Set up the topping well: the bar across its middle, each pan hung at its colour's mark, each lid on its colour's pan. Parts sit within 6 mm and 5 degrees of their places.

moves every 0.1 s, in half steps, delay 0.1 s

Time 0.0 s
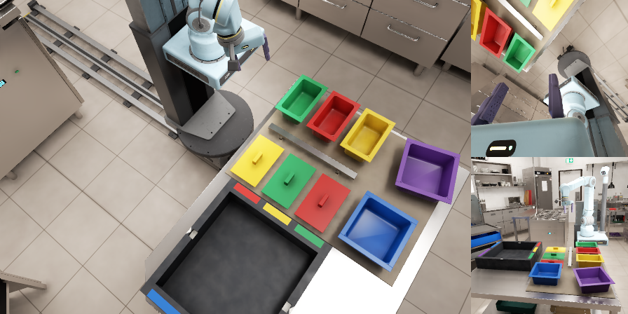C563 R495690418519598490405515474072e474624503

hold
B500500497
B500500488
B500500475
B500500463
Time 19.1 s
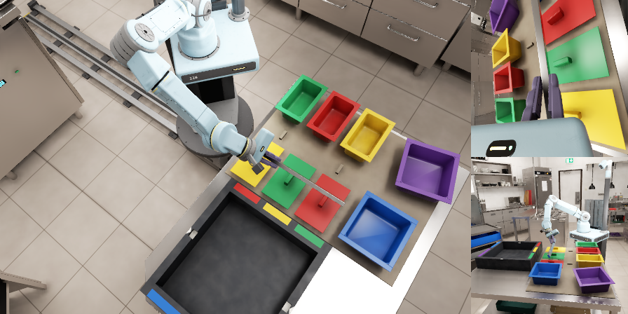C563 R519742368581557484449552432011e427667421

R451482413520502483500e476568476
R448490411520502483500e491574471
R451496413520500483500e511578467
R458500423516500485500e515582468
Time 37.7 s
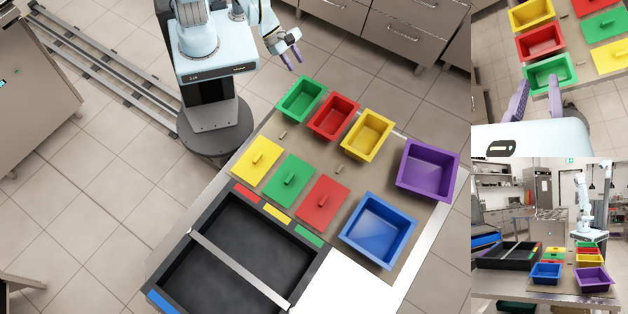C563 R538720441555566449432501427032e468620473

R557576537498486499500
R550564533498488499500
R535546525499492498500
R521528515499494498500
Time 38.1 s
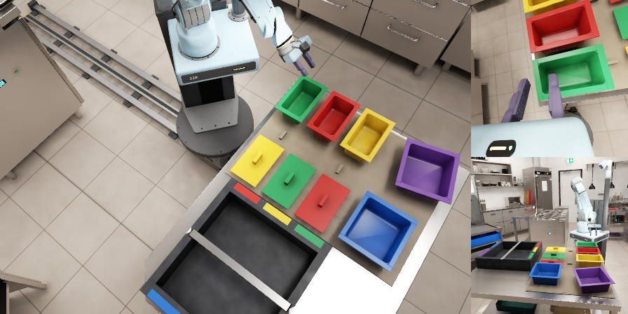C563 R549734448560565453438500421032e481629459

R510512505
R502504501
hold
R500500500
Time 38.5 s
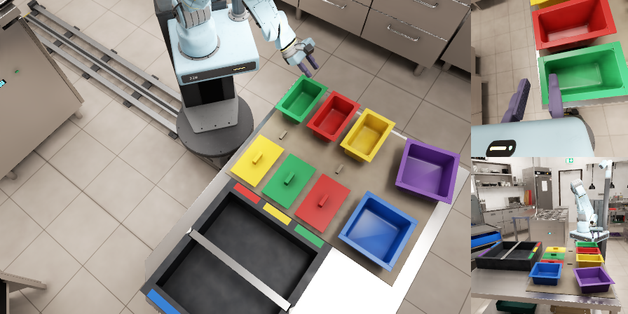C563 R552737450562564454440501420032e485633455

hold
hold
R501514504
R501530510
R503544511
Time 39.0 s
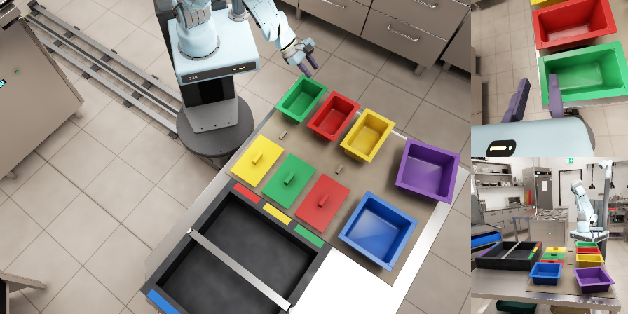C563 R552739450562564454440501420032e488636453

R505548511499500498500e540554459
R506544505e530554453
R506530500500500500468e516542464
R507514502e509522483
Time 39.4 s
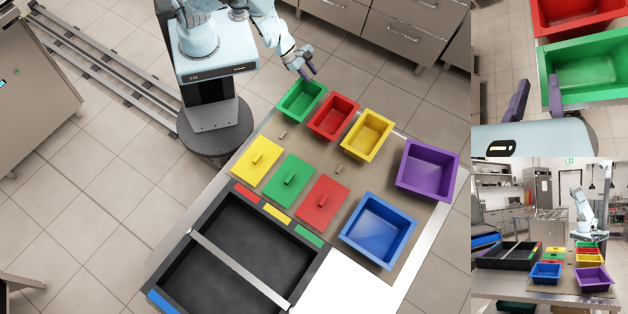C563 R553749452562564454440501420032e494646445

R507504504e508510498
R506500505e505502503
R501500502
hold
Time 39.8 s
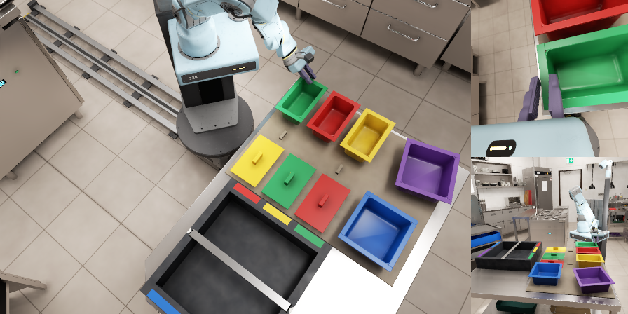C563 R554750452562564454440501420014e495647444

hold
hold
hold
R499480496
R499458490
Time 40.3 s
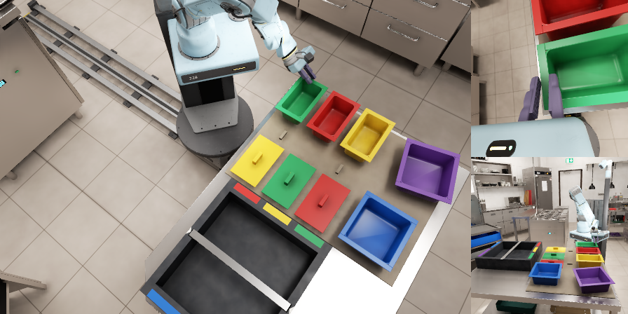C563 R554750453562564454440501420014e495647444

R495436476
R494426460
R492418446
R490418434
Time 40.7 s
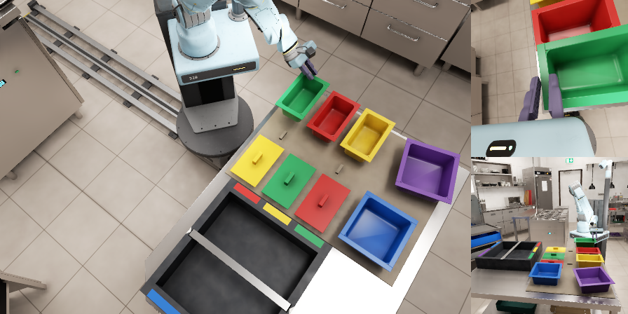C563 R553738448562564454440501420014e484636451

R487434422
R485452410
R484474400
R483490396
